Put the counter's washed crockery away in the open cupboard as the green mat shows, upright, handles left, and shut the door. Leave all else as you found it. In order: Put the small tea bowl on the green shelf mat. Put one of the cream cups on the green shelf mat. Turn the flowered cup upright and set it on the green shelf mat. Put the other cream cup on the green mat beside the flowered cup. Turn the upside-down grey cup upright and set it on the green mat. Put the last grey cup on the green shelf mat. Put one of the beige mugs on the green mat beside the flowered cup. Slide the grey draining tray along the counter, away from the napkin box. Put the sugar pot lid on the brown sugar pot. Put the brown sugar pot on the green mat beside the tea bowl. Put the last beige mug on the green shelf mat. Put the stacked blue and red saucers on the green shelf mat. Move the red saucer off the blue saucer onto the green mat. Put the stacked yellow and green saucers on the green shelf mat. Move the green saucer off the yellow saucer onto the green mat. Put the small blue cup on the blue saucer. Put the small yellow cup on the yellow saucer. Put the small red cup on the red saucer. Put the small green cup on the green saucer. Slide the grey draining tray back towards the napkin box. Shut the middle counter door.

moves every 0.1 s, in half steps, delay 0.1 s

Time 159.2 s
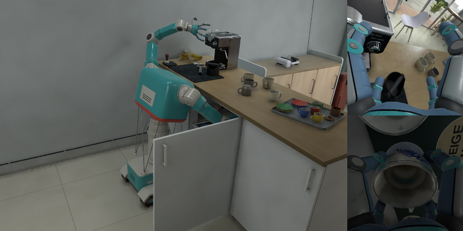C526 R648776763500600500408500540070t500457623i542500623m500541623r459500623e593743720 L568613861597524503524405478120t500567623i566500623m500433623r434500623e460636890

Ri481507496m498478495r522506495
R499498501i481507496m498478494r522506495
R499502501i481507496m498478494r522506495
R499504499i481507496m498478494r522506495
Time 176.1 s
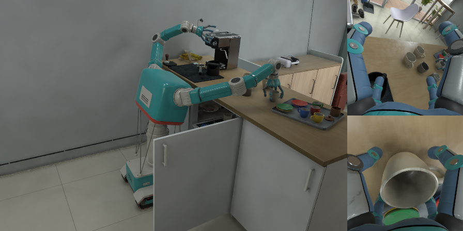C526 R670686713515599502584488447088t500449623i551500623m500551623r449500624e601660682 L577613843597523492521405476120t500567623i566500623m500433623r434500623e473636884

hold
Rt500505500i496500500m500497500r503500500
Rt500506500i495500500m500496500r504500500
hold
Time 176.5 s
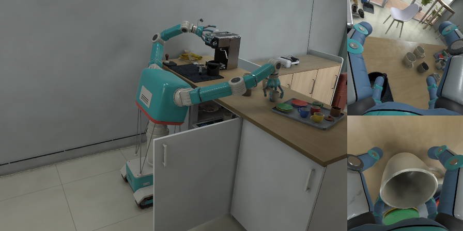C526 R670686713515599502584488447085t500451623i550500623m500550623r450500624e601660683 L577613843597523492521405476120t500567623i566500623m500433623r434500623e473635884

Rt500504500i495500500m500496500r504500500
Rt500504500i495500500m500495500r504500500
Rt500504500i495500500r504500500
Rt500505500i495500500m500495500r505500500
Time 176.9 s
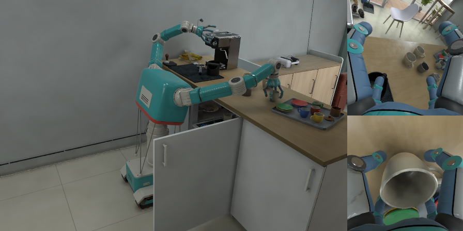C526 R670686713515599502584488447074t500457623i544500623m500545623r455500624e601660683 L577613843597523492521405476120t500567623i566500623m500433623r434500623e473636884

Rt500505500i495500500m500495500r505500500
Rt500505500i495500500m500495500r505500500
Rt500505500i495500500m500495500r505500500
Rt500505500i495500500m500495500r506500500
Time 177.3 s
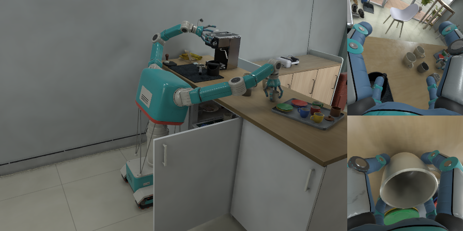C526 R670686713515599502584488447064t500463623i539500623m500540624r460500624e601660683 L577613843597524492521405476120t500567623i566500623m500433623r434500623e473636884

Rt500501500i495500500m500495500r506500500
Rt500499500i500500499m500500499r506500500
Rt500504499i495500499m500495499r505500499
Rt500510498i487500497m500487497r512500497
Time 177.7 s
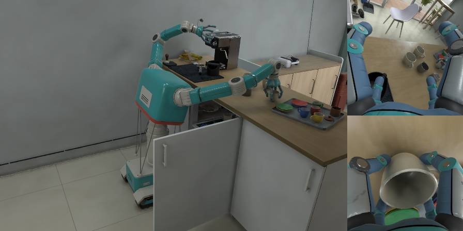C526 R670686713515599502584488447062t500463623i538500623m500539623r464500624e601660683 L577613843597523492521405476120t500567623i566500623m500433623r434500623e473635884

Rt500516496i479500494m500479495r519500494
R497496500t500516495i477500493m500478493r521500493
hold
Rm500479494
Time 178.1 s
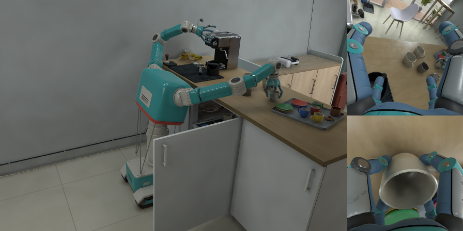C526 R670686713515599502584488447058t500465623i536500623m500537623r465500623e601660682 L577613843597524492521405476120t500567623i566500623m500433623r434500623e473636884

hold
hold
hold
hold
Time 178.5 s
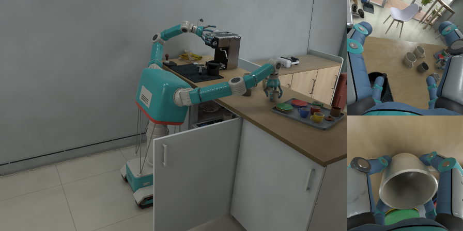C526 R670686713515599502584488447058t500466623i536500623m500537623r465500623e601660682 L577613843597524492521405476120t500567623i566500623m500433623r434500623e473635884

hold
R500496500
hold
hold
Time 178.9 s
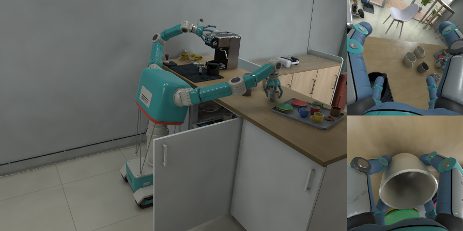C526 R670686713515599502584488447058t500466623i536500623m500537623r465500623e601660683 L577613843597524492521405476120t500567623i566500623m500433623r434500623e473635884

R497496500
R497494500
R497486500500500497500
R499474499501500496500
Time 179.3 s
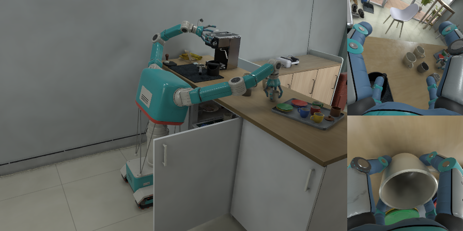C526 R670686713515599502584488447058t500466623i536500623m500537623r465500623e601660683 L577613843597524492521405476120t500567623i566500623m500433623r434500623e473636884

R499460499501500490500
R496448499503500483500
R489438497502500477500
R482432496504500473500m501479494e477476455
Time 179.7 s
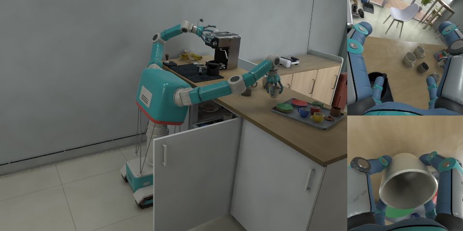C526 R670677713524597503582481447058t500466623i536500623m500537623r465500623e600657681 L577613843597524492521405476120t500567623i566500623m500433623r434500623e473636884

R470434496502500472500m501479494e472480445
R462442496502500472500m501479494e472488442
R457454495502500477500m501479494e472492448
R462466496503500483500m502479494r520499493
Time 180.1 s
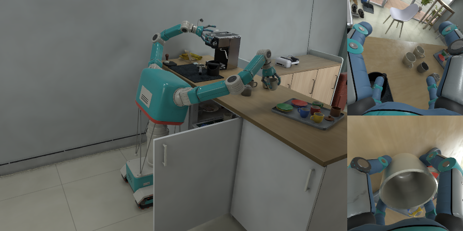C526 R664664713544590505577465446058t500465623i536500623m500537623r465500623e594653670 L577613843597523492521405476120t500567623i566500623m500433623r434500623e473635884

R477480498m502479494r520499493
Rm502479494r520499493
Rm502479494
Rm502479494
